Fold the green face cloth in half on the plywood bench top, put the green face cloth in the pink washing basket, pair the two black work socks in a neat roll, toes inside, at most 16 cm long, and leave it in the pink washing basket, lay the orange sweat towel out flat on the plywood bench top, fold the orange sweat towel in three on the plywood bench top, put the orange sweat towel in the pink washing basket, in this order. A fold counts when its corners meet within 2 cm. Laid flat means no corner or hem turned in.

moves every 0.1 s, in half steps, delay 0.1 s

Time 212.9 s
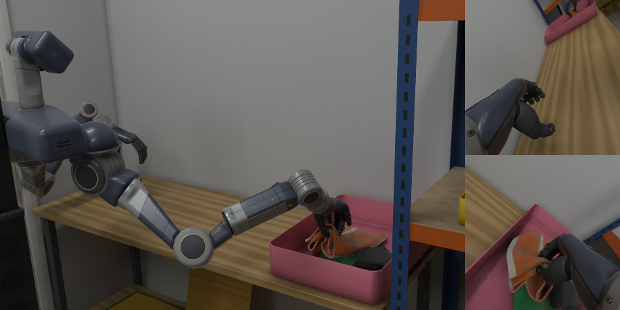C517 R557664603513597519557477579004t514538623i522557625m504557625r488552622l472588610e469649550 L400648735517598497403518514058t515490625i521416625m504416625r487416622l473414609e323653705

R543432530520500484500
R546436528519500486500
R547442526517500486500
R546448525516500488500
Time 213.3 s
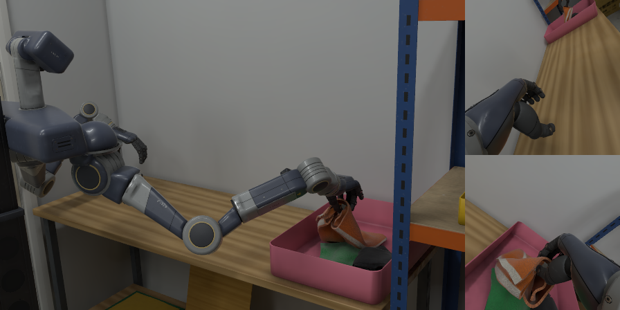C517 R568649610523592532554460574003t514539623i522557625m504558625r488552622l472588610e475643555 L400648735517598497403518514058t515490625i521416625m504416625r487416622l473414609e323653705

R547452523515502490500
R547454522512502491500
R542460519512500491500
R533468514509500491500
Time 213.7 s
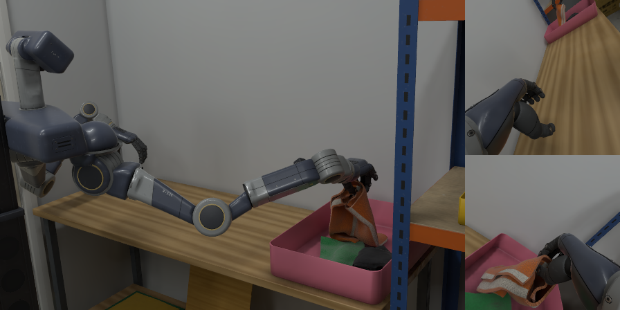C517 R579639615529586541551449570003t514539623i522557625m504558626r488552622l472588610e481634561 L400648735517598497403518514058t515490625i521416625m504416625r487416622l473414609e323653705

R518482508
hold
R498496499
R496498498503500499500
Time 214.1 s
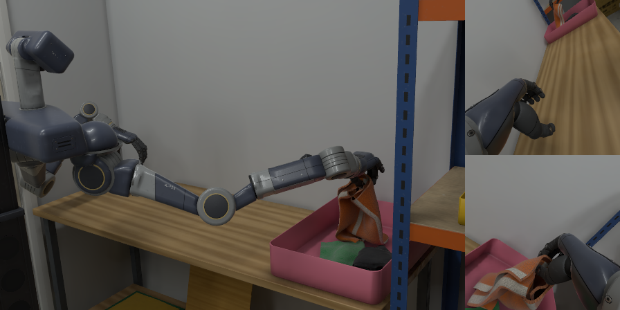C517 R583636617532584544549446568003t514539623i522557626m504558626r488552622l472588610e483629564 L400648735517598497403518514058t515490625i521416625m504416625r487416622l473414609e323653705

hold
hold
hold
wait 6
R496490500
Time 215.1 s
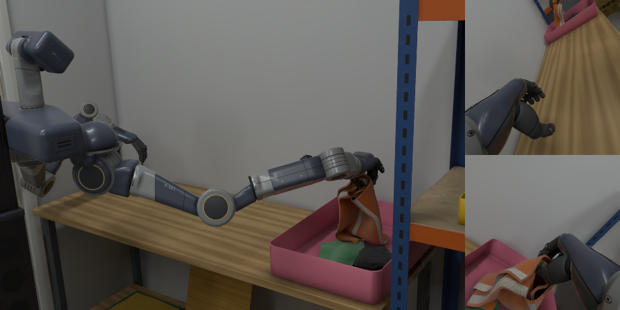C517 R583636617532584544549445568003t514539623i522557626m504558626r488552622l472588610e483629564 L400648735517598497403518514058t515490625i521416625m504416625r487416622l473414609e323653705

R495484502497500501500
R492476502
R487470502496500503500e503484490
R482462499494502503500
